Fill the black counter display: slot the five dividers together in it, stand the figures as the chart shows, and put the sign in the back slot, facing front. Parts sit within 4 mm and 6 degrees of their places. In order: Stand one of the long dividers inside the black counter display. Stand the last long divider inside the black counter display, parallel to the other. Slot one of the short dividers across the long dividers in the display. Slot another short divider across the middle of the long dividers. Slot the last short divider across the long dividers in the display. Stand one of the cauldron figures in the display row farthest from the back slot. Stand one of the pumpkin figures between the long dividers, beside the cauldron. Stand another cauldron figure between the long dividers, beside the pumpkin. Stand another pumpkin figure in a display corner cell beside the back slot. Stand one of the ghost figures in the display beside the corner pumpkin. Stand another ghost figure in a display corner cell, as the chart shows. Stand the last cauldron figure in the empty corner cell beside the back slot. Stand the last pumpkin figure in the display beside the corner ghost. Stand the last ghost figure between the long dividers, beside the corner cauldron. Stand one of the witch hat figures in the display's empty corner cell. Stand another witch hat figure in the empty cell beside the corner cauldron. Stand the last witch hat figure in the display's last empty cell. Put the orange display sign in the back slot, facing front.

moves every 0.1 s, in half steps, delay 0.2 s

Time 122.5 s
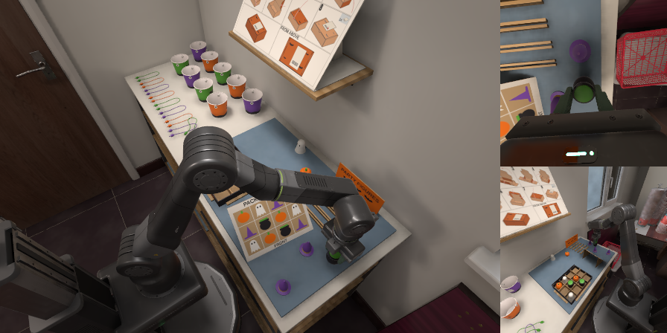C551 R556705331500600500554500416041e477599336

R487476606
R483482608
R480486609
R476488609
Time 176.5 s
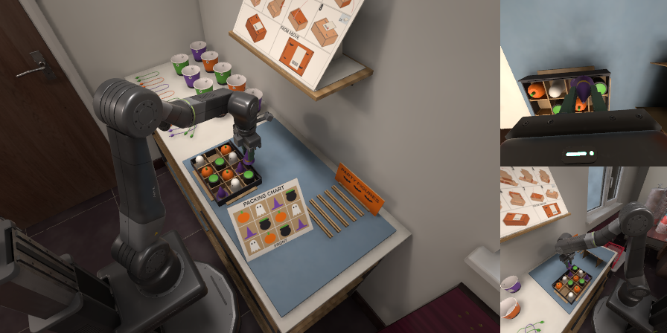C551 R488692420500600500554500416026e434586361

R401512546
R410520547
R422526542
R447526527
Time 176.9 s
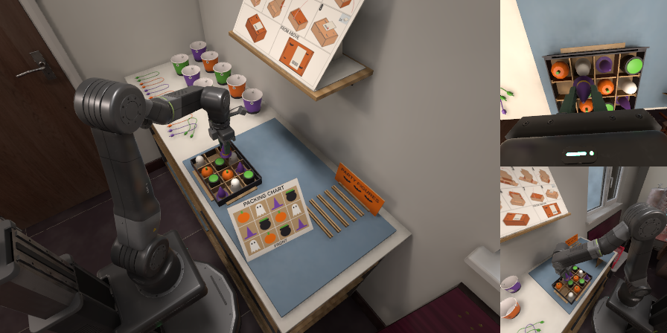C551 R466693430500600500554500416026e426585362

R474524513
R491514504
hold
hold
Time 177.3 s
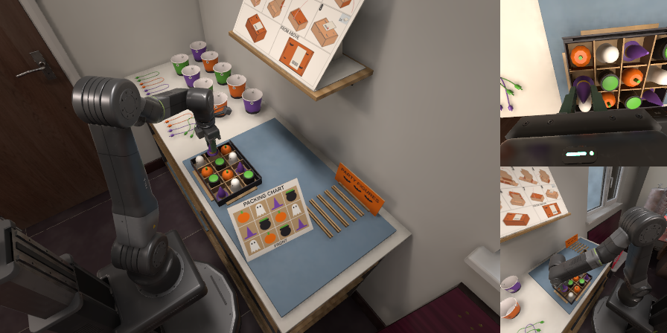C551 R454699436500600500554500416026e423587368

hold
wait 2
R503498495
hold
R502500497
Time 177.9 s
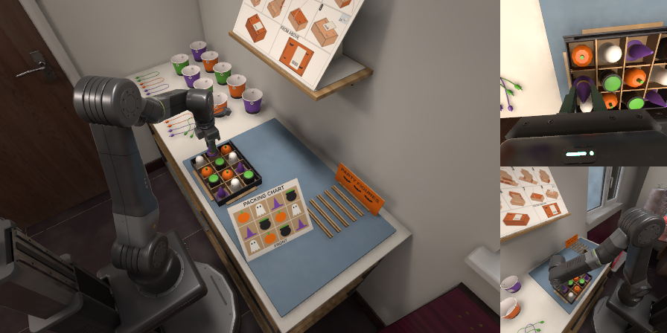C551 R454700437500600500554500416026e423587368

hold
hold
R499510497
R499526497
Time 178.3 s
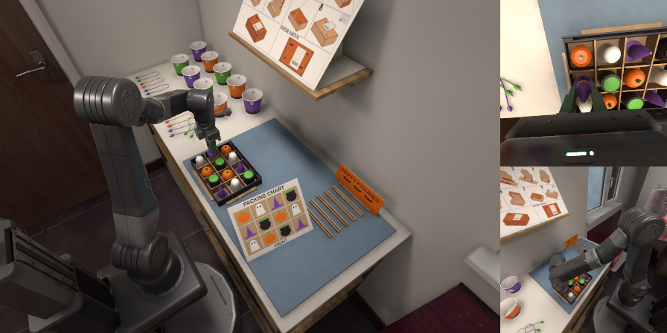C551 R454700436500600500554500416026e423587368

R501538498
R501542498
R499536497
R499526497500500500510
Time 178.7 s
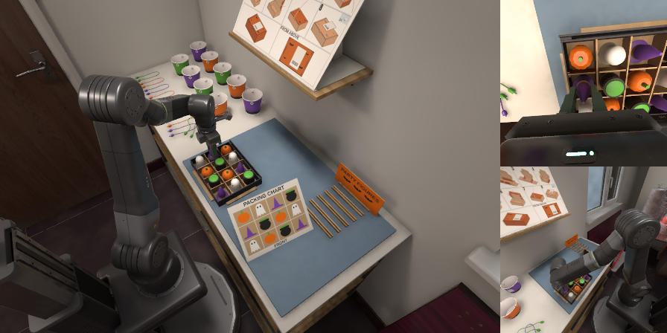C551 R455706436500600500554500416026e424588371

R501512498500500500505
hold
hold
hold
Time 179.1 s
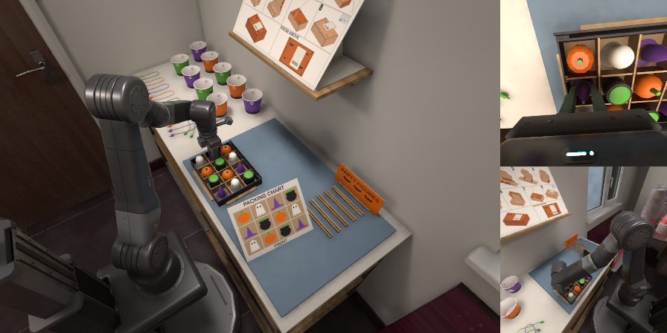C551 R455711436500600500554500416029e425590374

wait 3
R499480497
R499460497
R499442497
R505436496
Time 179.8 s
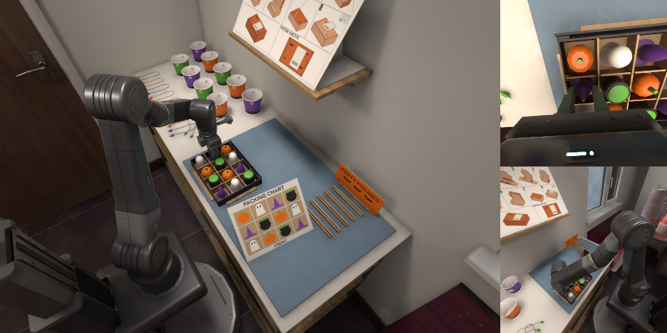C551 R455708436500600500554500416031e425590374

R523432484
R544432468500500500506
R561436455500494500500
R572444447500488500500
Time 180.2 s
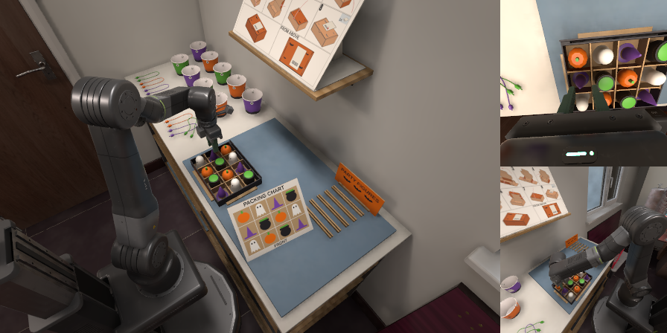C551 R458695434500600500554500416031e424586366

R578452441499480497500
R581458436499472497500
R581464434498466499500
R582470432498466499500
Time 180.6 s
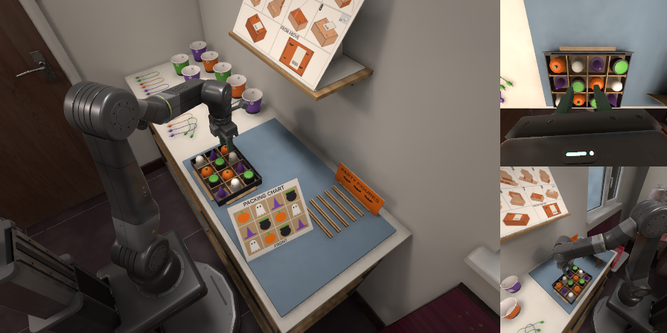C551 R473683423500600500563500422037e426583356

R580474431498466496500
R579478428498466496500
R578486425498468499500
R578492423498468499500
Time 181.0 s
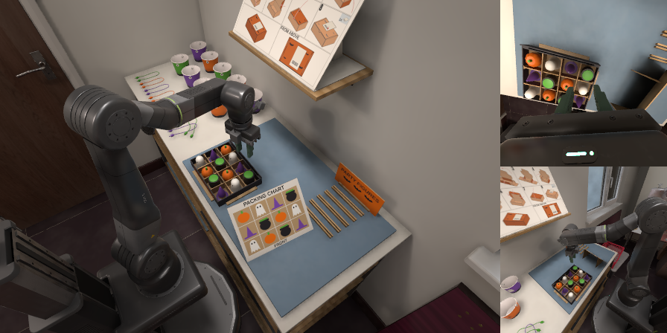C551 R491677408501600499581498441037e429582349

R576498422498466496500
R574500421498466496500
R574504421499466497500
R575508423499466497500
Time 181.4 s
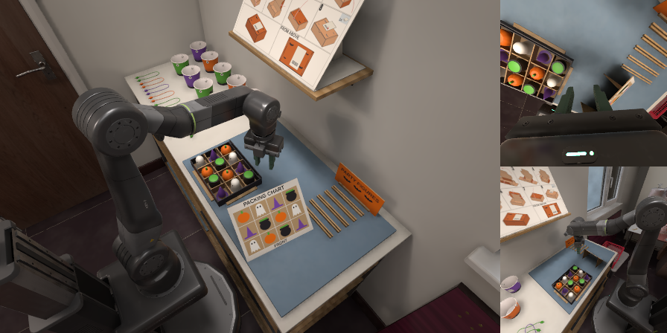C551 R507676392503600499593497463037e433582346

R577512424499468497500
R579514428499468497500
R584516436499466497500
R589518443499466497500
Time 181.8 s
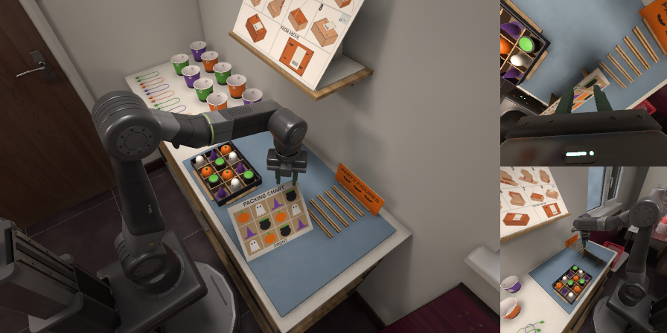C551 R524678375504600500599496486037e441584345

R594518458499466497500
R600516472499466497500
R603512495500466496500
R602510516500468496500
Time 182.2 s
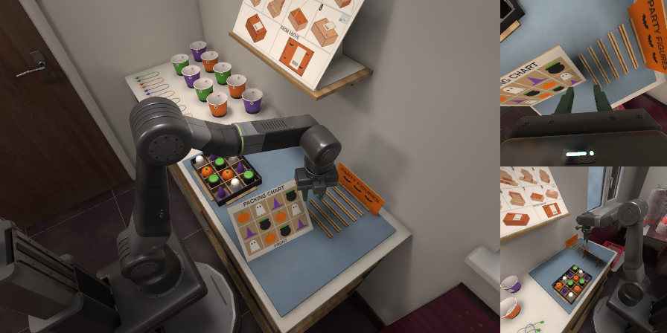C551 R544681364505600501599495512037e455588345

R598506534499468497500
R596504547499466497500
R590504555502466497500
R584506558502470497500
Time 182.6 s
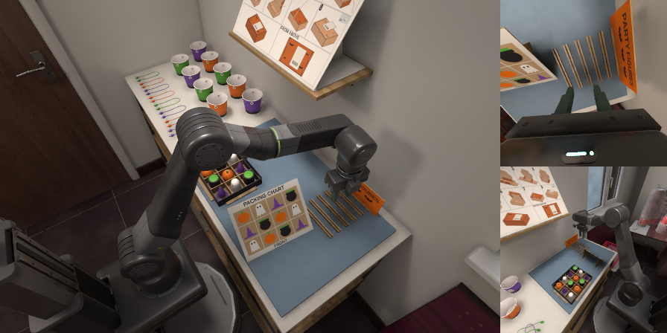C551 R566684368505600502593494536037e473599350

R572510556501480498500
R557512549501490498500
R535514535501496498500
R518514517
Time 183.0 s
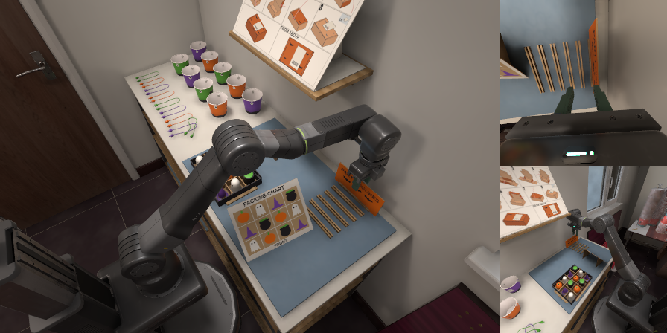C551 R584686380506600504585493553037e489614357

hold
R499502502
R497498501
hold
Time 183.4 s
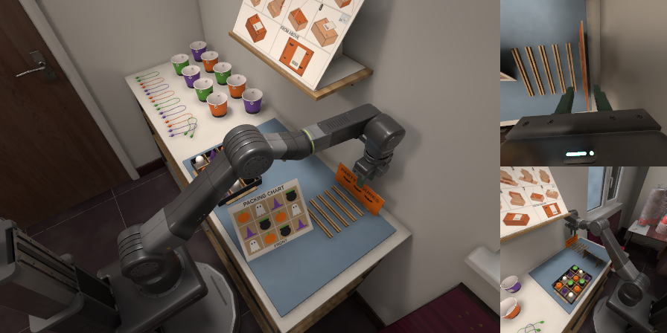C551 R588688384506600504584492554037e494621361

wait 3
R496498500
R495498501
hold
hold
R498498499
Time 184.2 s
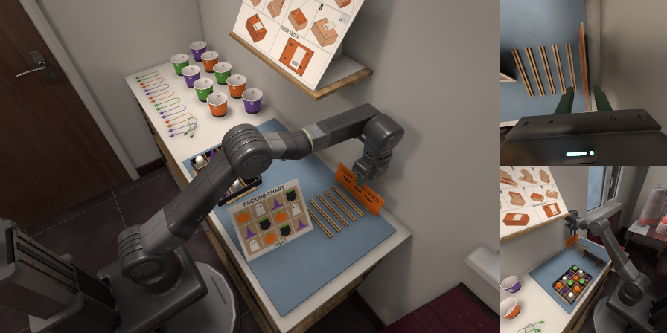C551 R587688384506600505584492553037e493621361

R498500499
R500510500
R502522501
R502534501
R499540502
R497534501
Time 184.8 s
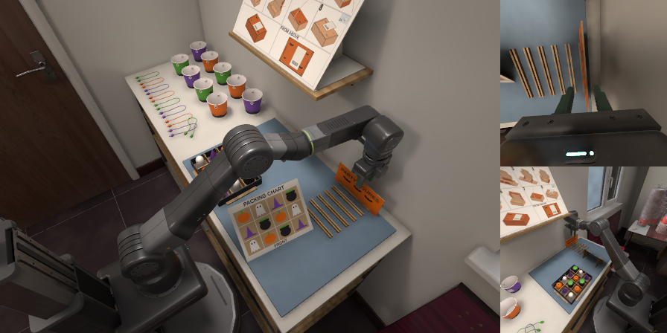C551 R588691384506600505584492553037e494622361

R497522501
R498510499
hold
hold
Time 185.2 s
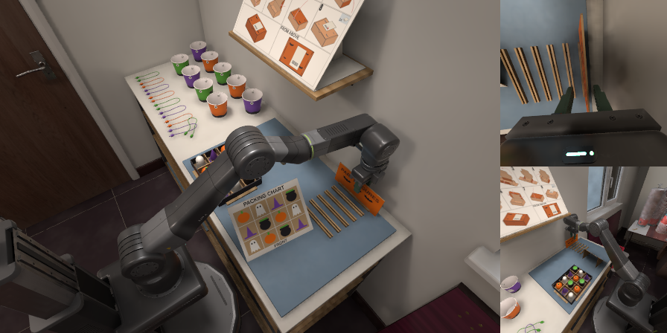C551 R588698384506600505584492553037e495623362

R497496501498500499463
hold
hold
hold
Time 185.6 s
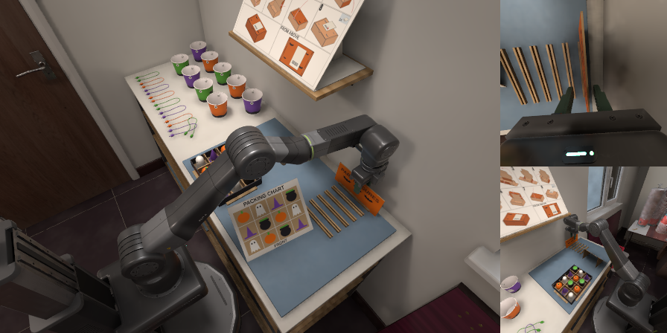C551 R588699384506600504584492553037e495623362

hold
hold
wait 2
R498482499500500500504
R493466496
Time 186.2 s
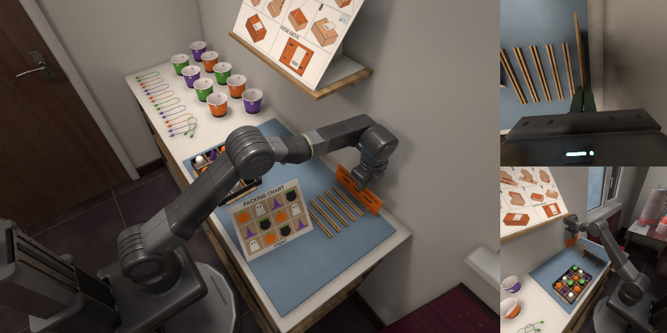C551 R588698384507600504584492553002e495623362

R476460481
R455464467
R429474454
R411488455
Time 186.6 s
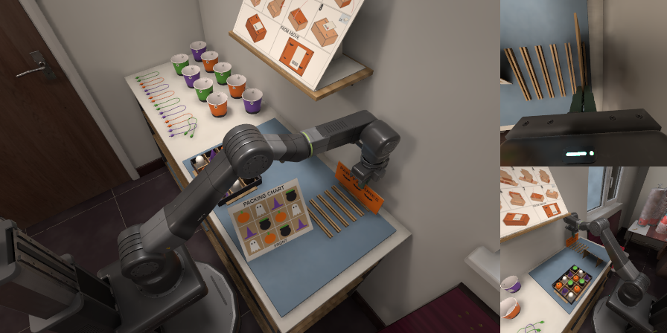C551 R586693383507600504584492554002e493620360

R398500468
R394506491499500502500
R397510521498500503500
R404510546
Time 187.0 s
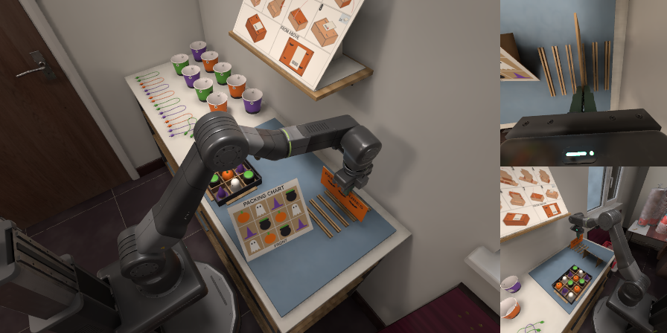C551 R569690374507600504584492553002e478603354

R411508561498500503500
R416504569500500504500
R420500574500500504500
R422496577498500503500
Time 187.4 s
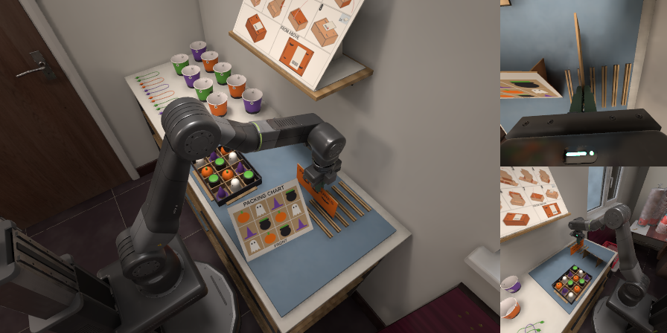C551 R548693383505600503584494553002e465595355

R422492575
R419488571499500502500
R417480567501498503500
R416478564500500504500
